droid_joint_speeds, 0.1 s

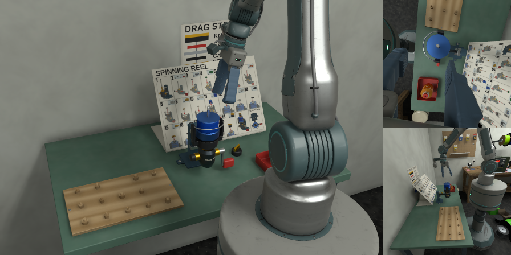R joints -10 15 117 19 50 74, 462 136 300, -5 24 -97, 97 23 1, 77. Torso joints 253. Base. Camera -631 266 836, 85 -4 -52, -3 -100 2

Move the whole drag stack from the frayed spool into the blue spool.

[0.94, 0.39, 0.15, 1.23, 0.26, -1.46, 0.19, 0.000, 0.000, 0.000, 0.00]
